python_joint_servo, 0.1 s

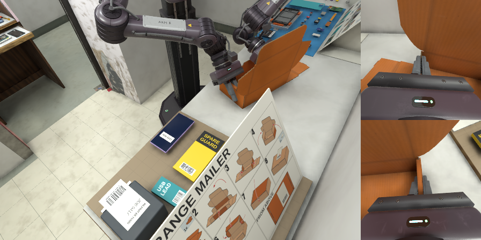R joints 70 29 -102 104 -42 -56 134, 509 -25 30, 64 10 -76, 15 -99 0, 9. L joints 76 37 -124 113 -36 -95 162, 489 189 62, 88 32 -36, 34 -94 -1, 2. Torso joints 731. Base. Camera 995 -383 627, -62 17 -77, 39 92 -11
right.servo_j([1.225, 0.509, -1.786, 1.818, -0.739, -0.977, 2.347])
right.gripper.move(0.009)
left.servo_j([1.322, 0.640, -2.157, 1.978, -0.628, -1.666, 2.833])
left.gripper.move(0.002)
torso.move(0.731)
base.move(0.000, 0.000, 0.000)

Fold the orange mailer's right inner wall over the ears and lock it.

right.servo_j([1.218, 0.502, -1.810, 1.802, -0.705, -0.974, 2.330])
right.gripper.move(0.007)
left.servo_j([1.324, 0.647, -2.154, 1.984, -0.629, -1.657, 2.832])
left.gripper.move(0.026)
torso.move(0.730)
